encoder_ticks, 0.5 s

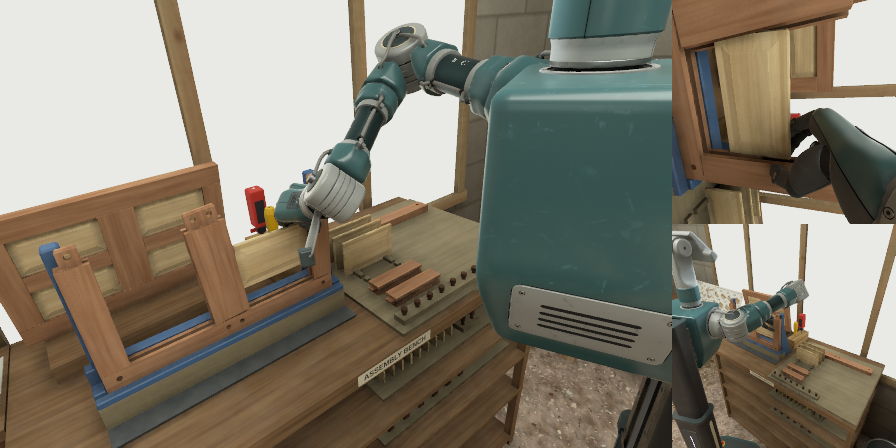R joints 106 36 -129 129 32 -101 81, 494 -191 227, 20 -69 -69, 98 13 15, 20, tips 16 30 123, 23 68 125, 6 63 124, -10 40 65, -21 39 58. Torso joints 759. Base. Camera 69 388 567, 47 -77 -43, -87 -49 -8
3249,2457,584,3519,2416,897,2967,20,16,30,123,23,68,125,6,63,124,-10,40,65,-21,39,58,759,0,0,2048

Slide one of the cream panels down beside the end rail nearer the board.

3249,2457,583,3518,2414,900,2966,0,18,55,114,22,52,120,5,49,118,-10,40,59,-21,40,53,759,0,0,2048
